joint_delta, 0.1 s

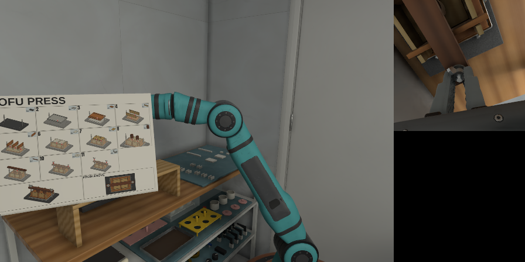R joints -48 25 66 0 88 -37, 632 630 139, 0 0 -100, -100 8 0, 14. Base. Camera -341 890 489, 73 -65 -22, -66 -75 1

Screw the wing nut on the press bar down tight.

R500500500500500520486 B500500500
